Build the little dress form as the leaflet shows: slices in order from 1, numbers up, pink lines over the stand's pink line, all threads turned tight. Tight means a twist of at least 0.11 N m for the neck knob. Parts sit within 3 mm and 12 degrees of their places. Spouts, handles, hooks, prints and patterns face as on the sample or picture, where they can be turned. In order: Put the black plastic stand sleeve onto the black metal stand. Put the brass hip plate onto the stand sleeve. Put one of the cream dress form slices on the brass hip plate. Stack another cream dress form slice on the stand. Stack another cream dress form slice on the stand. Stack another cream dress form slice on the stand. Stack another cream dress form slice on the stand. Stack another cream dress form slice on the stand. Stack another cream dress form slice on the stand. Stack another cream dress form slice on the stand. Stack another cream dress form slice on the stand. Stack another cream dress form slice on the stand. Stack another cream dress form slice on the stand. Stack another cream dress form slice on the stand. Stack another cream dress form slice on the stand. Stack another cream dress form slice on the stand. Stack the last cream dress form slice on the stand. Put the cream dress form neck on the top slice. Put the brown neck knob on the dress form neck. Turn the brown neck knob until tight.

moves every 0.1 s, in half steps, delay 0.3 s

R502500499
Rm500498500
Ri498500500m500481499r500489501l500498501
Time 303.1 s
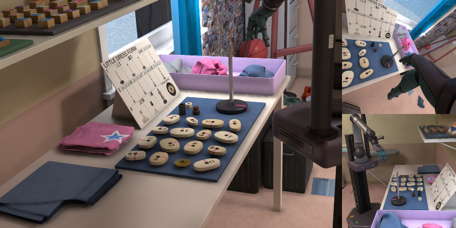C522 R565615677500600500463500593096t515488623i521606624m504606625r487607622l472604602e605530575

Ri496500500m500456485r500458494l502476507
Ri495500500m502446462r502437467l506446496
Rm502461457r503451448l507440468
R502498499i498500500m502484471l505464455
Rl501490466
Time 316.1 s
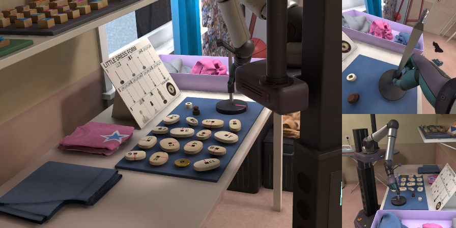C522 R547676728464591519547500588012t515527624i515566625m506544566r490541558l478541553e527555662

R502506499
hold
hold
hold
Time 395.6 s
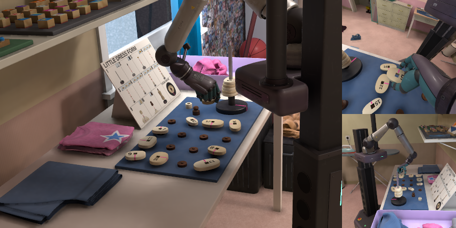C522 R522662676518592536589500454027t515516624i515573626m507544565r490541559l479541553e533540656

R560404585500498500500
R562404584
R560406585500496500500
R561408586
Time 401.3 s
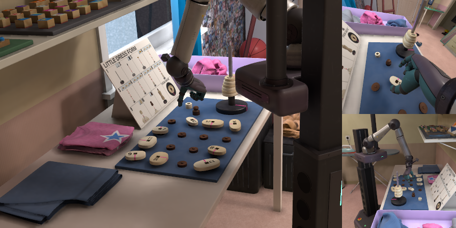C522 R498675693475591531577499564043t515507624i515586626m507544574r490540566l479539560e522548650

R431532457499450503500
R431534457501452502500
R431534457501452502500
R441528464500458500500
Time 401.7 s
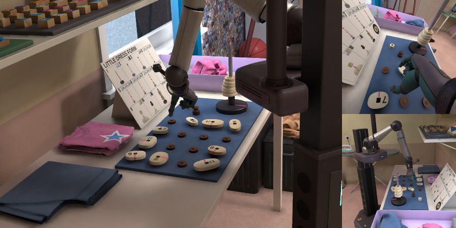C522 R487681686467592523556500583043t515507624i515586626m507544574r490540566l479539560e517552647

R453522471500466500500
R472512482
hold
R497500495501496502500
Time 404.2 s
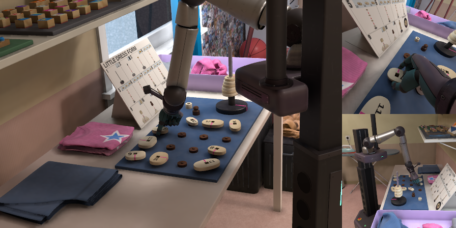C522 R473694678461591511527500596025t515518624i515572625m507544573r490540565l479539559e510563645

R519412509500530500500m500500497l501501498
R534404517500542500500
R547404524500548500500m500500497r500501498l500500498
R558410530500550500500
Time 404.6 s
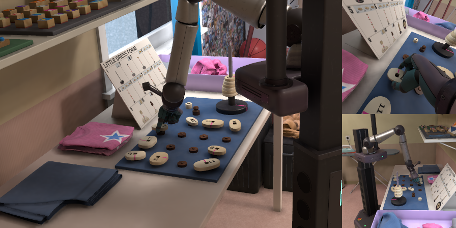C522 R473688678462591513532500595025t515518624i515572625m507544569r490540561l479540555e513556644

R566416537500550500500
R571422542500552500500
R574426545500552500500i501493499r500501499l500501499
R575428547499552498500
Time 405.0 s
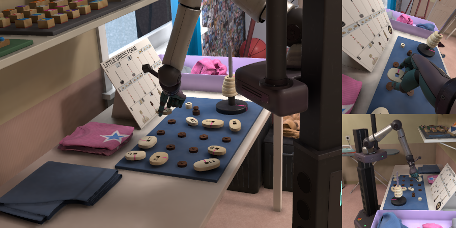C522 R481673683466591523555500583025t515518624i515572625m507544566r490541559l479540553e520545644

R575428547500552500500
R575428547500550500500
R574430545500550500500
R575430547500550500500e545466506
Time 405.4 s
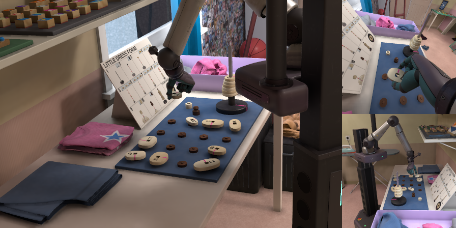C522 R492661690474591531576500565025t515518624i515572625m507544566r490542558l478541553e528537647

R575430547500552500500
R576428548500552500500
R575428547500552500500
R575428547500552500500
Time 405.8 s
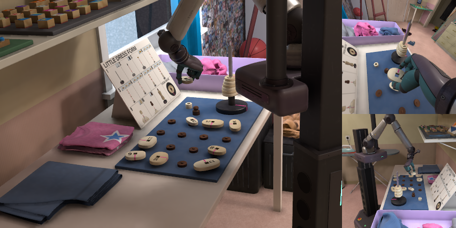C522 R504650698483591537591500541025t515518624i515572625m507544566r490542558l478541553e536531648

R575430547500552500500
R574430549500550500500
R575430551500550500500
R578434552500550500500
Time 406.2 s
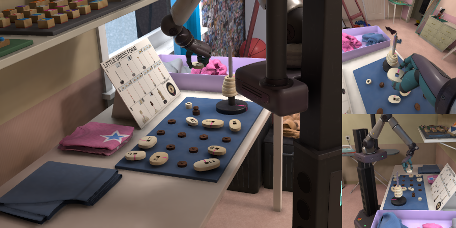C522 R516639707495591541599500513025t515518624i515572625m507544566r490542558l478541553e543527650

R580438553500552500500
R583448554500552500500
R586460557500552500500
R583480554500546500500
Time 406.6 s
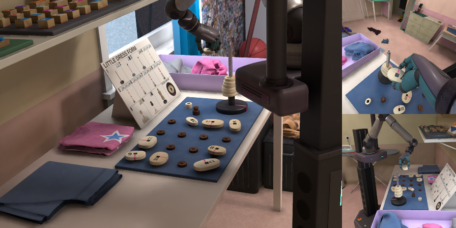C522 R528628715506591540599500485025t515518624i515572625m507544566r490542558l478541553e549526652

R572500546500536500500
R552510531500524500500
R530510517
hold
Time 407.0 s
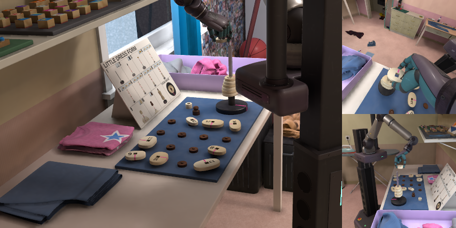C522 R541622724517591537591500459025t515518624i515572625m507544566r490542558l478541552e552529658

hold
hold
R505510497
R507522497
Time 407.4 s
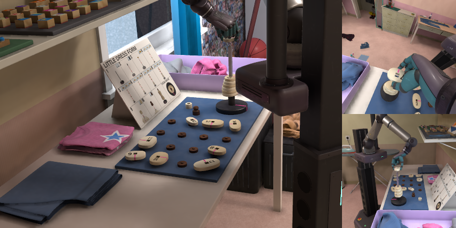C522 R546624727520591535588500452025t515518624i515572625m507544566r490542558l478541552e553530660

R507534497e489514510
R505540497e485518511
R504550498
R502564499
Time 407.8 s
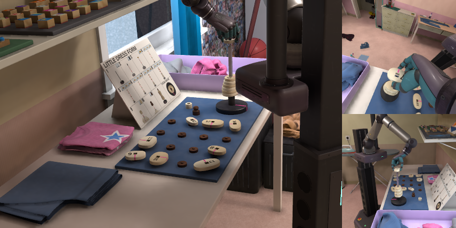C522 R546627727520591536588500452025t515518624i515572625m507544566r490542558l478541553e553531661

R504588498
R502612499
R504624498
R504622498
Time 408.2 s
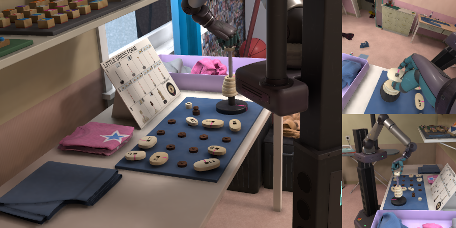C522 R546636727520591536588500452025t515518624i515572625m507544566r490542558l478541552e550536664

R504598498
R504570498
R502540499
R502518499
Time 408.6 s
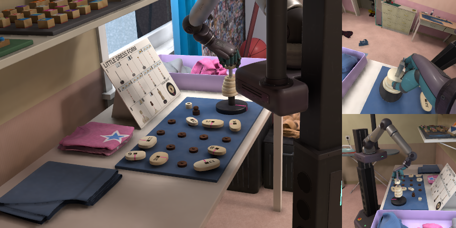C522 R546656727520591535588500452025t515518624i515572625m507544566r490542558l478541553e546547670

hold
hold
hold
Rt500503500i500496500
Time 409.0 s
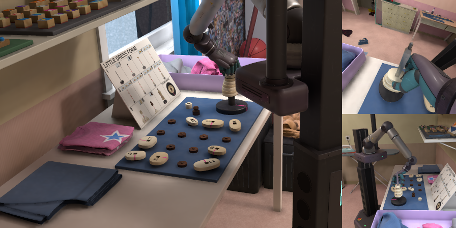C522 R546661727520591536588500452025t515518624i515572625m507544566r490542558l478541552e546550672

R500494496t499500500i500500501
R491486476t500498500i500502500
R477478451t500496500i500504499e484472475
R466482414t500490500i500512499m500500502r500500502l500500502e476462463
R460492386t500483500i500519500m500500505l500500503e469462457
R460510368500502500500t501487500m500500506l500500503e465472459
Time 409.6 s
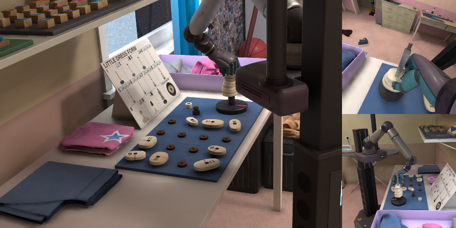C522 R546660726520591536588500452027t514516624i515574626m507544566r490542558l478541552e545548671

R462526363m500500505r500500502
R466538361m500500503l500500502
R468544361498504501500m500500502r500500502
R468546361r499500502l500500502
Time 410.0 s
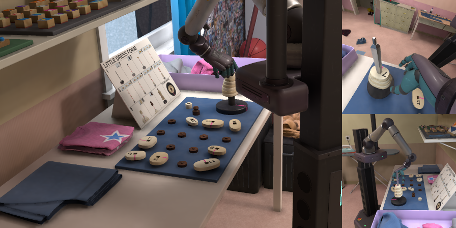C522 R539659708520591536588500452052t515501624i515592626m507544571r490542560l478541555e540543664

R469548360
R469548360500504500500r500500502l500499501
R470548362r500500502e442526466
R470548362500504500500e438530463
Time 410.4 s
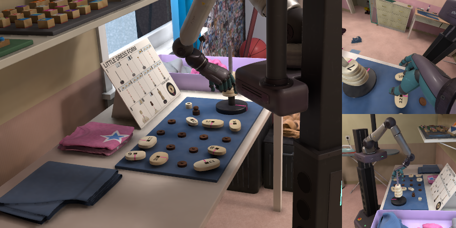C522 R534666686520591535587500450054t515500624i515593626m507544574r490541563l478541558e533543659

R470548362r500499501l501499501e445538473
R470548362498504501500r500499501e452546483
R469548360e452552483
R470548362e455560488
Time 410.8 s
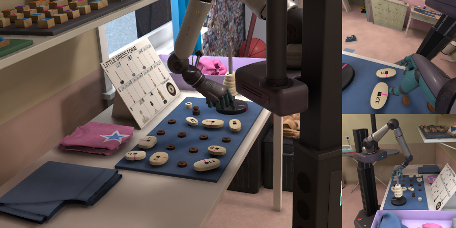C522 R529674664521591536586500449054t515500624i515593626m507544574r490541565l478540558e524548653

R469546364500502500500e451562481
R473540382e456554477
R479532404500502500500e460544470
R489520439498502501500e474526477
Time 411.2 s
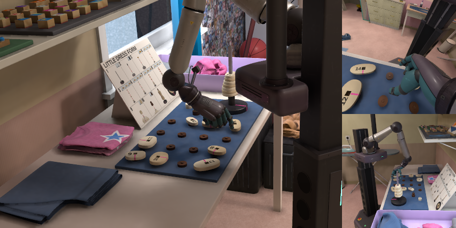C522 R525682642522591535585500448054t515500624i515593626m507544574r490540566l479539559e516557650

R495510467e486516489
Re496504495
hold
hold
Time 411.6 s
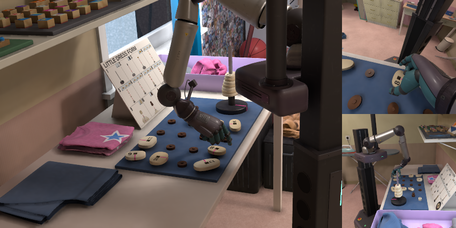C522 R521687627522591535585500447054t515500624i515593626m507544574r490540566l479539559e511562646

hold
R501512502
R501524502
R501532502
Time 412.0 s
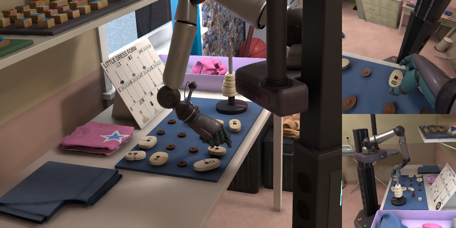C522 R521687626522591534585500447054t515500624i515593626m507544574r490540566l479539559e511562646

R500532500
R502522499
hold
R502504499
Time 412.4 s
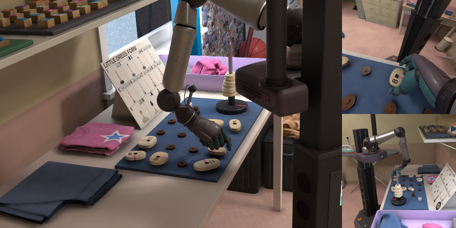C522 R521692627522591534585499447054t515500624i515593626m507544574r490540566l479539559e510566646

hold
hold
hold
R502502499t500505500i500496500
R502504499
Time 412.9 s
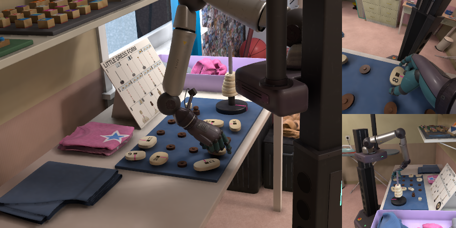C522 R521693627522591534585499447054t515500624i515593626m507544574r490540566l479539559e509568646

Rt500505500i500496500
R502502499t500505500i500496500
Rt500505500i500496500
Rt500504500i500496500
Rt500504500i500496500
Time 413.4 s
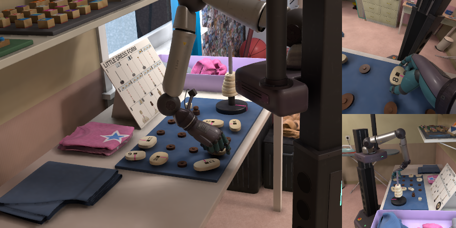C522 R521694627522591534585499447045t515506624i515588626m507544574r490540566l479539559e509568646

Rt499500500i500500499
Rt500504500i500496500m500500499r500500499l500500499
Rt500505500i500495500m500500497r500500497l501500497
Rt500507500i500494500
Rm500500497r500500497l501500497
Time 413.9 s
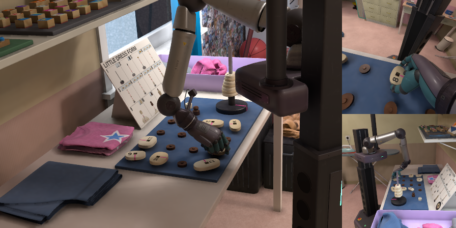C522 R521694627522591534585499447041t515508624i515585625m507544574r490540566l479539559e509568646

R504484498500498500500m500500497r500500497
R504460500500494500500t501506500m500500497l500501498
R507428510501484502500m500500497r500501498
R513404527501470502500
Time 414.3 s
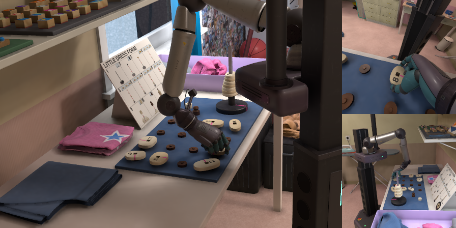C522 R521694627522591534585499447040t515509624i515584625m507544570r490540562l479539556e509568646

R519394551500458500500
R527396571500452500500
R531404589502448499500
R533414599502448499500
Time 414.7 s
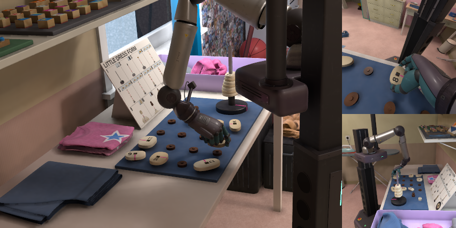C522 R522683629518592536590500456040t515509625i515584625m507544567r490541560l479540554e514555645

R534420605502448499500
R536422609502448499500e571416491
R537424611502448499500e575416487
R536424609502448499500
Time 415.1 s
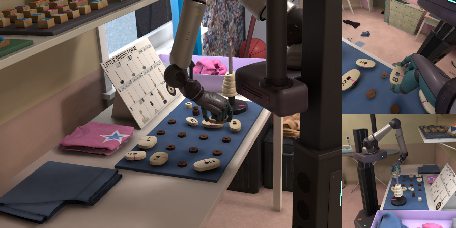C522 R525668644507592540598500483040t515509625i515584625m507544567r490541560l479540554e524540645

R536424609502448499500
R536424609502448499500
R537424611502448499500
R537424611500448500500
